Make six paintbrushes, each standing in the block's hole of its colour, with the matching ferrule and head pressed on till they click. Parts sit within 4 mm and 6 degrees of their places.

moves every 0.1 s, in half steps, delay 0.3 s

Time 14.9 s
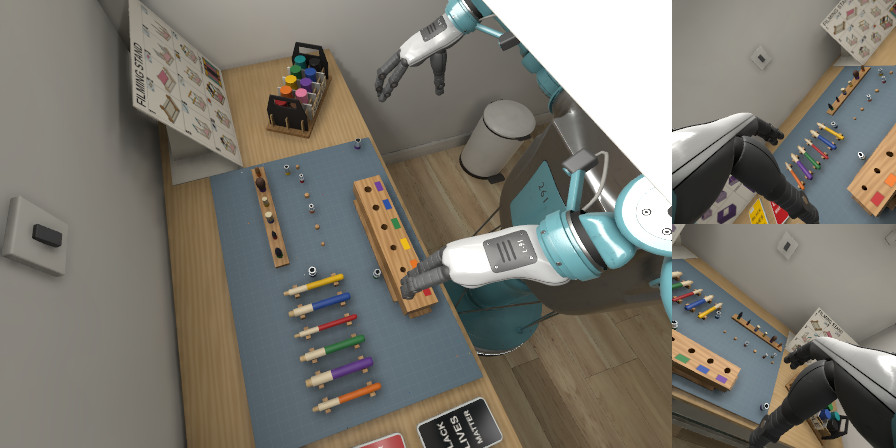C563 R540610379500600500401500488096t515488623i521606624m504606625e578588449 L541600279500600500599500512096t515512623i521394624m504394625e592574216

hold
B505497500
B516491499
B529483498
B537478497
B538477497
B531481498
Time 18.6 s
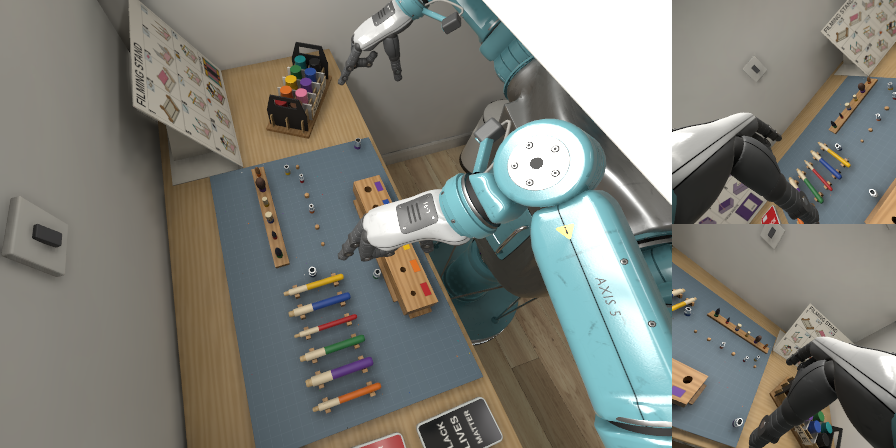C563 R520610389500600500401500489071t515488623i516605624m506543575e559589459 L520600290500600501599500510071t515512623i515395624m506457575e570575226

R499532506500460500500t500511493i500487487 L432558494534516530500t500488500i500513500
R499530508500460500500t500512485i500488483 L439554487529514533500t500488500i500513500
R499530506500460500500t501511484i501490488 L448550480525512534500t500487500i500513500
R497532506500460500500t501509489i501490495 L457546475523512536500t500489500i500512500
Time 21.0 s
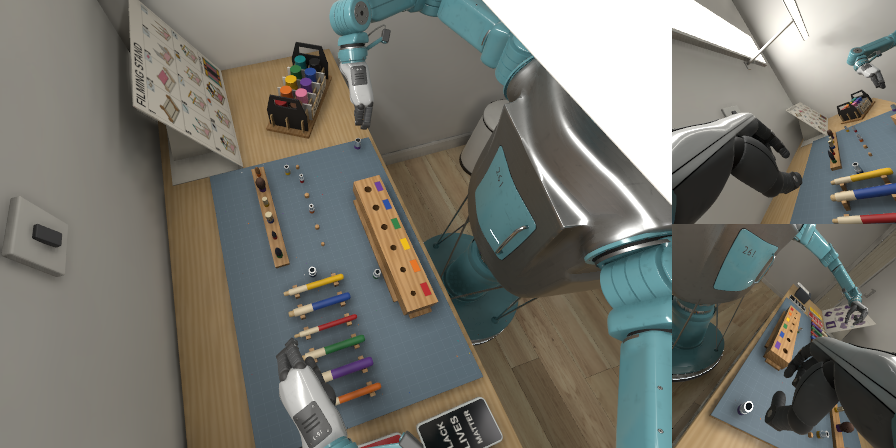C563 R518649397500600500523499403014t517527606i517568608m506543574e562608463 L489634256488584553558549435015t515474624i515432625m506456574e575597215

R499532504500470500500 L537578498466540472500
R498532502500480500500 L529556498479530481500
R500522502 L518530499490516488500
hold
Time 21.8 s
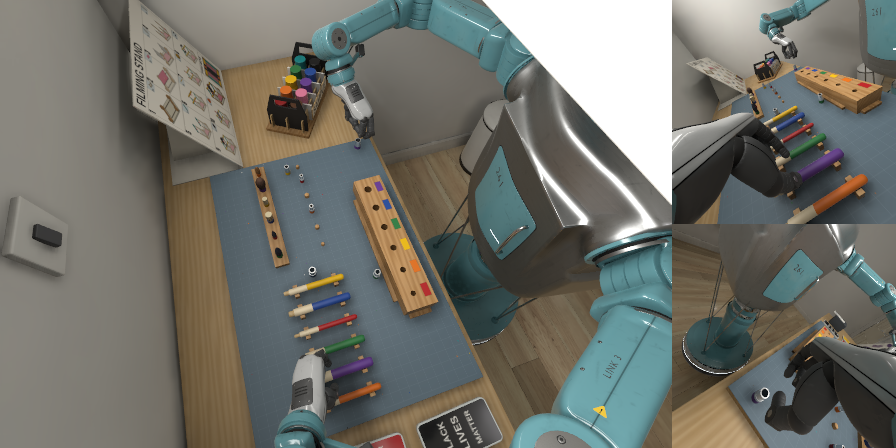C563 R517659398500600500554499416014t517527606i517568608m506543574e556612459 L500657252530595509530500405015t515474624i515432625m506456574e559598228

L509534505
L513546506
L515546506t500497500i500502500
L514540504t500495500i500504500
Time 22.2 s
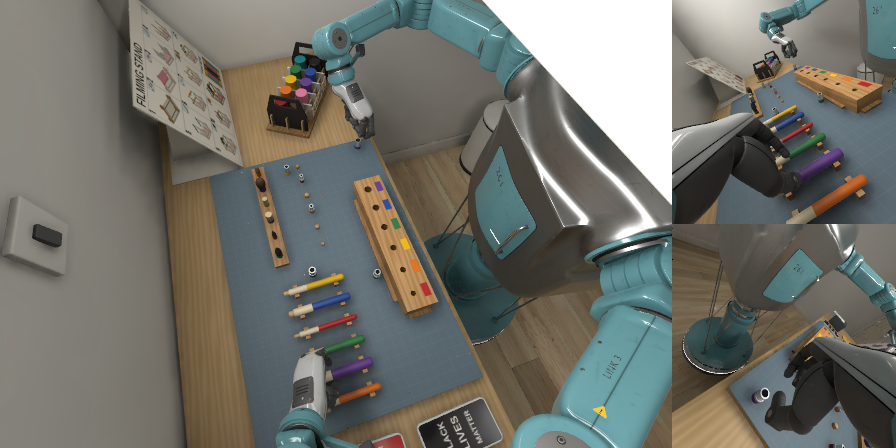C563 R517659398500600500554499416014t517527606i517568608m506543574e556612459 L501661253530595509530500405015t515474624i515432625m506456574e559599227

L510528502t500495500i500504500
L504516503t500496500i500505500
Lt500496500i500505500
Lt500501500i500505500
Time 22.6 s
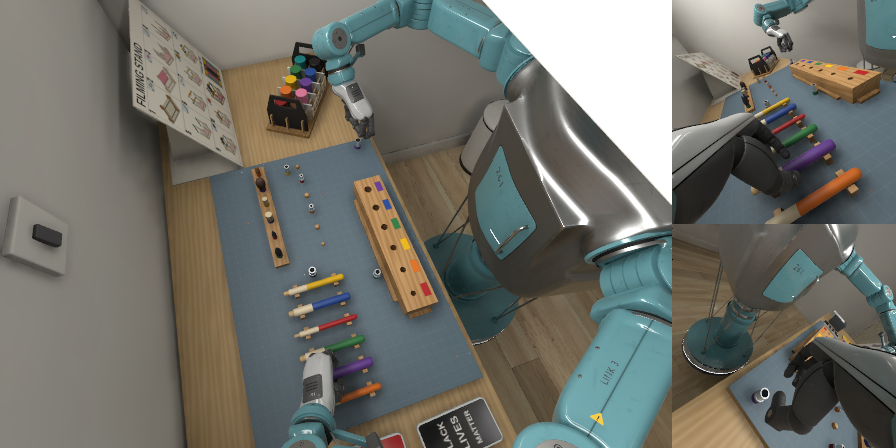C563 R517659398500600500554500416014t517527606i517568608m506543574e557612459 L504669253530595510531500405009t515470624i516435625m506456574e560602225

Li500505500
Lt500495499i500503499
L500494500t501490498i501505498m500500497
L500472500501502504500
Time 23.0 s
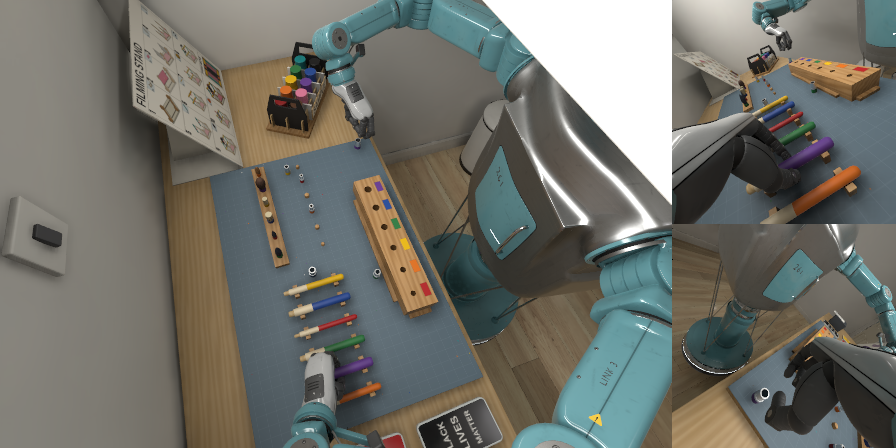C563 R517659398500600500554500416014t517527606i517568608m506543574e557612459 L504670254530595510530500405007t515471625i515440626m506456574e560603225

L503448507503506509500t500491498i501506498m500500497
L510438530509514522500i501507498m500500497
L517440559513524532500m500500497
L521454584518528541500t501493498m500500497e541476472
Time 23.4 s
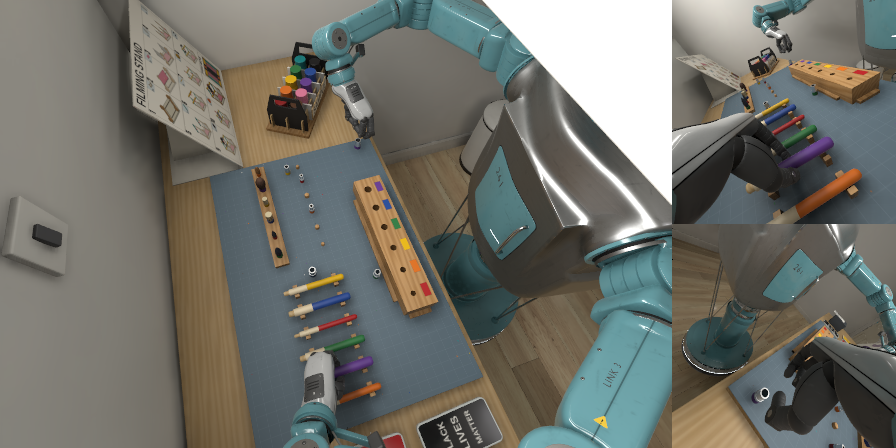C563 R517659398500600500554499416014t517527606i517568608m506543574e556612459 L504664254527596510529502404005t515468625i516440626m506456571e562600224

L525468597519532545500e536490475
L526476603521532548500m500500497
L524476603521532548500
L524478603521532548500
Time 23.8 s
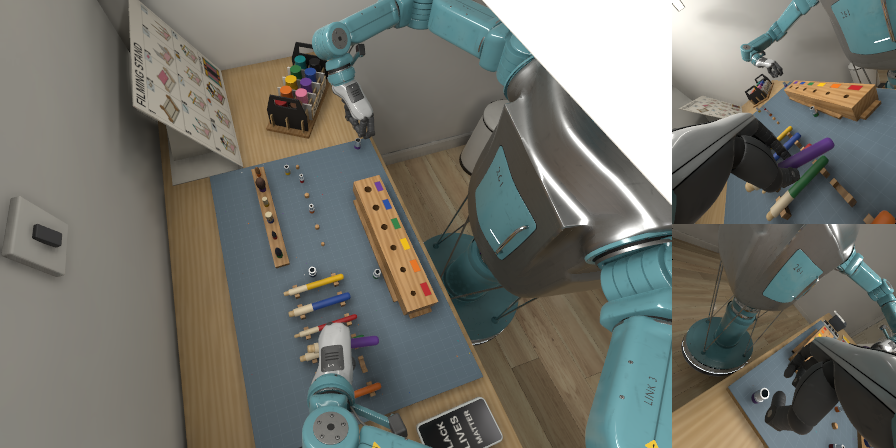C563 R517659398500600500554499416014t517527606i517568608m506543574e557612459 L507654270502598518507518402005t515468624i516440626m506456568e570595218

L524480603521534548500
L524480603521534546500
L524482603521532546500
L524484605521532546500
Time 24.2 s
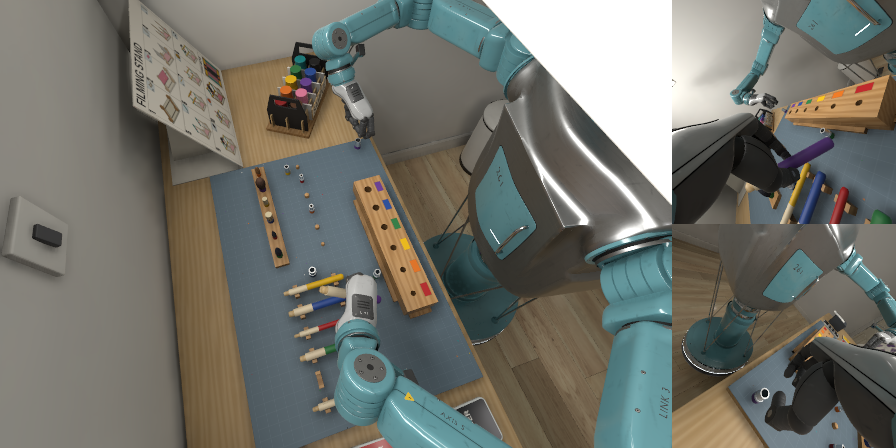C563 R517659398500600500554499416014t517527606i517568608m506543574e556612459 L511649292475591534476528407005t515468624i516440625m507456566e572598216

L524486605521532546500
L522490605519532545500
L520492604519530545500
L520496606520530544500
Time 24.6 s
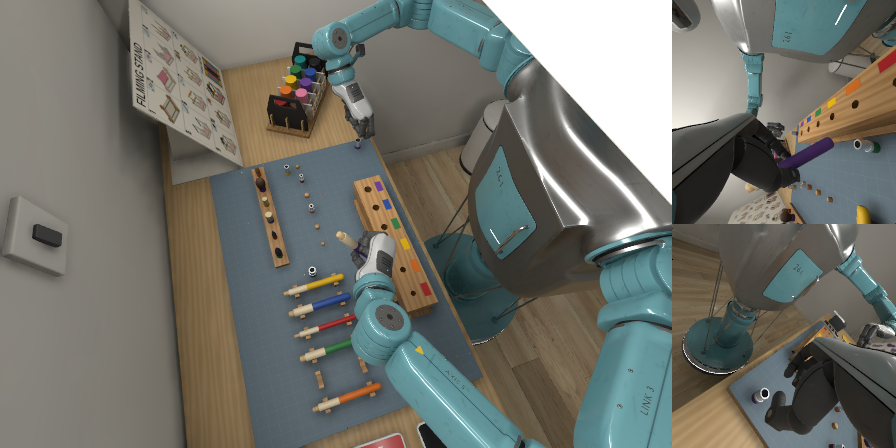C563 R517659398500600500554500416014t517527606i517568608m506543574e556612459 L516645315458573554446528421005t515468624i516440625m507456566e567604219

L520498606518528541500e451540553
L520498606518528541500e452538559
L519498600518526541500
L514508577513520530500
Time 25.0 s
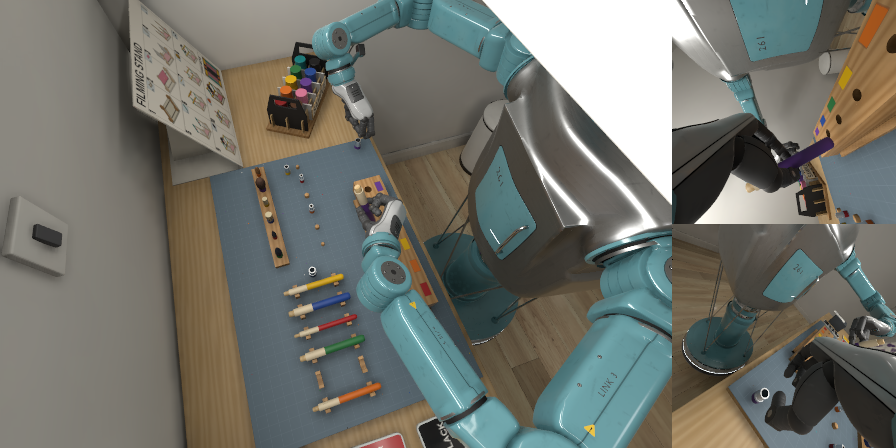C563 R517659398500600500554500416014t517527606i517568608m506543574e556612459 L520643338453550572423517438005t515468624i516440625m507456566e558613228

L509516548507514519500
L505514523504508511500
hold
hold
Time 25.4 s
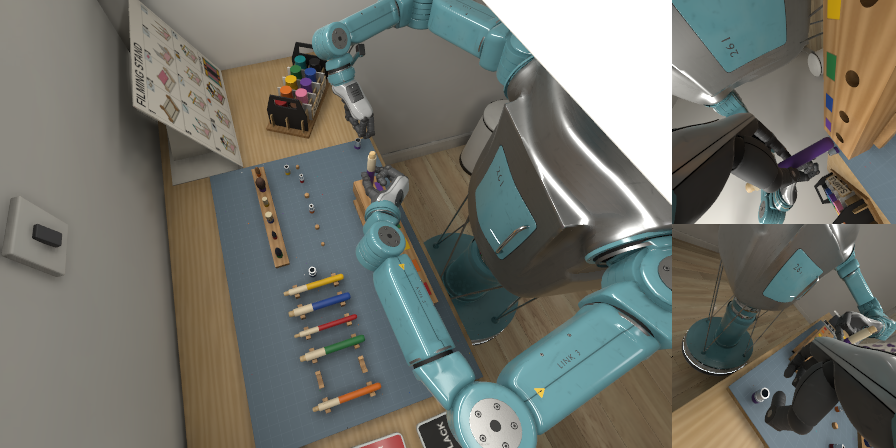C563 R517659398500600500554500416014t517527606i517568608m506543574e556612459 L523644355455532583413503452005t515468624i516440625m507456566e551621239

hold
hold
R502516500 L500508502
R502534500 L500516502
R502548500e500508500 L500518502498500500500
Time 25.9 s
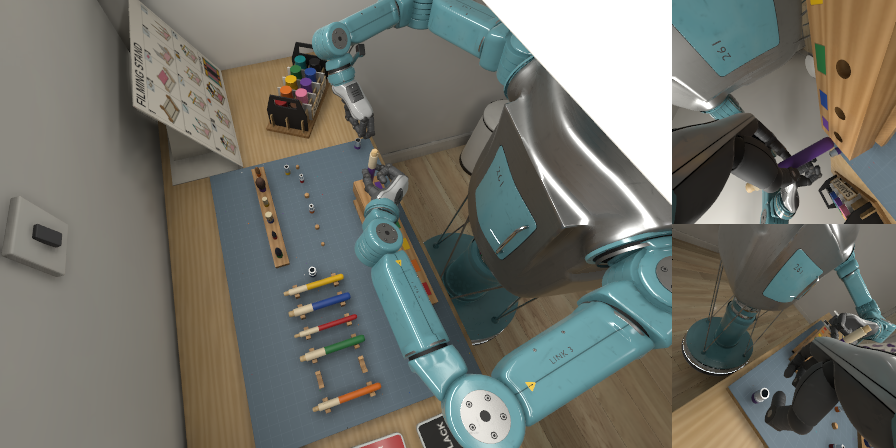C563 R517659398500600500554500416014t517527606i517568608m506543574e557612459 L523645356456530584412502453005t515468624i516440625m507456566e551622240

R500550500t500502500i500497500 L500516500
R500540500t500505500i500495500 L500514500
R502528500 L500514500
R502514500i501495500
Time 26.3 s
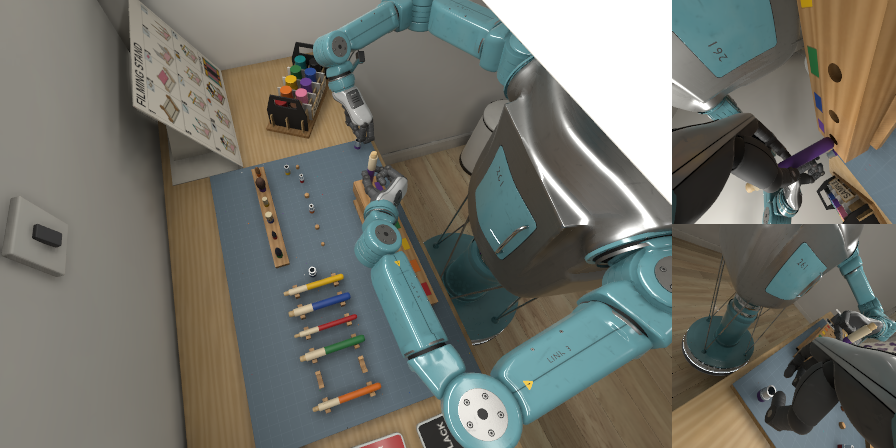C563 R518666398501600500554499416014t517527606i517567608m506543574e557614459 L523647356456531584412502453005t515468624i516440625m507456566e551624241

R500506500i501495500 L500504500
Rt501501500i501495500
R498500498t501500500i500499500
Rt500500499i500499499m500500499
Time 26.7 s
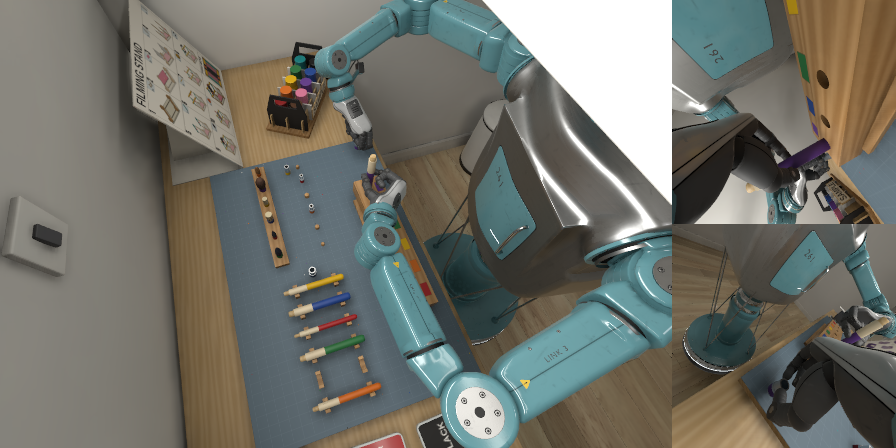C563 R518671398501600500554499416006t517531606i518562608m506543574e557615459 L523650356456531584412502453005t515468624i516440625m507456566e551625241

Rt500502498i500498498m500500497
Rt500502499
Rt500503499i500496499m500500497
Rm500500497
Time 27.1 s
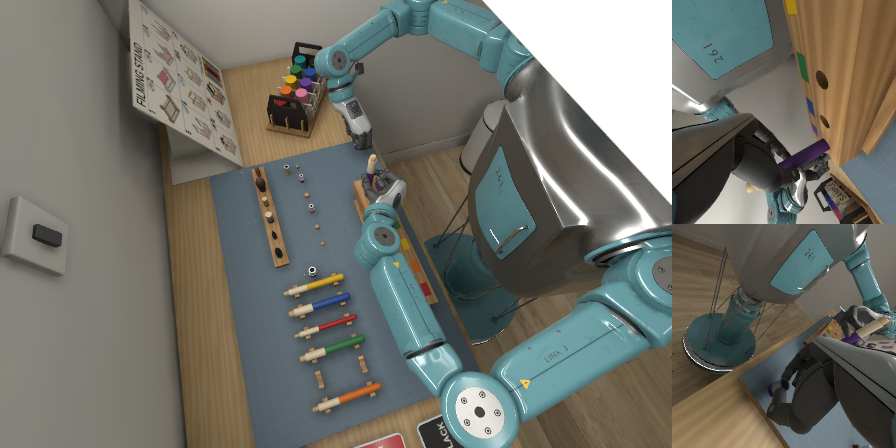C563 R518672398500600500554500416005t518531606i518560608m506543574e556615459 L523650356456531584412502453005t515468624i516440625m507456566e551625241

Rm500500497
Ri501496498m500500497
Rm500500497
hold
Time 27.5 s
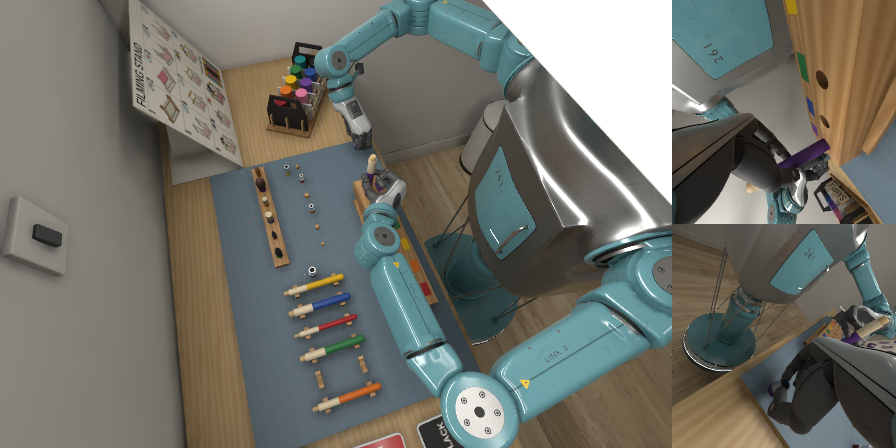C563 R518671398500600500554500416003t518533606i518559608m507543570e556615459 L523650356456531584412502453005t515468624i516440625m507456566e551625241

Rm500501498
hold
R500486498 L500508500
R500460498 L500524500
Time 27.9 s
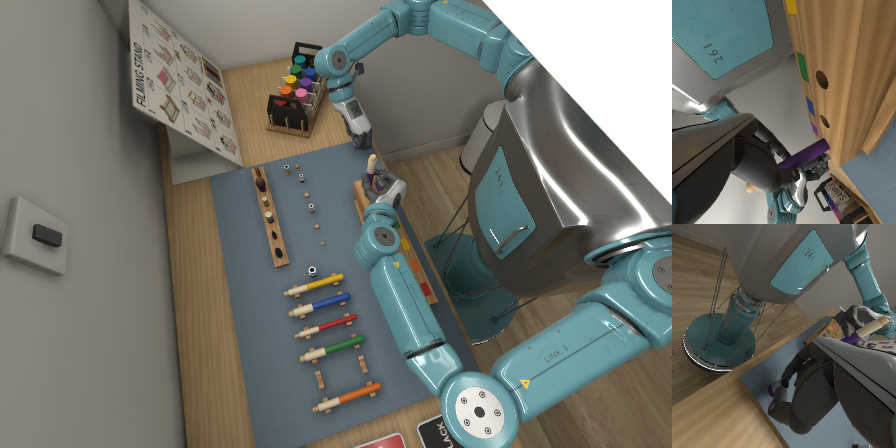C563 R518671398500600500554500416003t518533606i518560608m507544566e556615459 L523650356456531584412502453005t515468624i516440625m507456566e551625241

R500442490500508500500 L502530500
R502442474500524500500 L502528500
R504450462500534500500 L500518500t501496499i501504499
R504458458500538500500 Lt501500500i500501500
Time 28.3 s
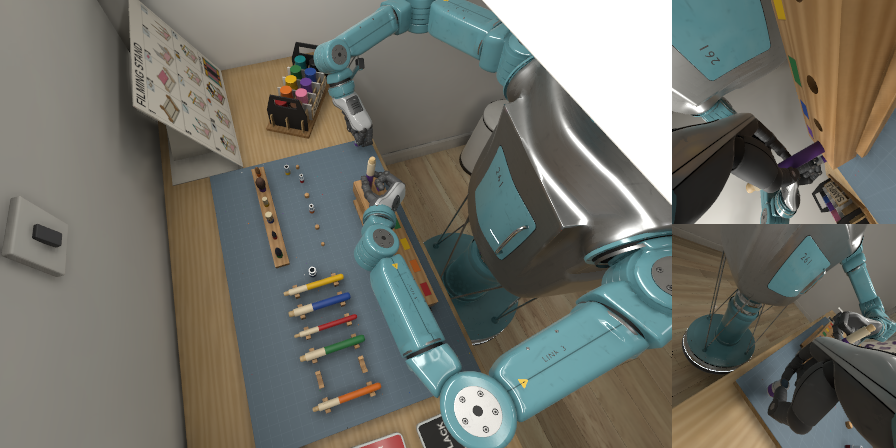C563 R518665397500600500552500415004t518533606i518560608m507544565e557614459 L523654356456531584412502453005t515468624i516440625m507456566e551627241

R504464458500538500500 L500502498t500501500i500499500
R504466460500538500500 Lt500502500i500498500
R504466460500538500500e505480505 L509498483498498498500t500502500i500498500
R504466458498540500500 L520490461497496493500t500503500i499497500
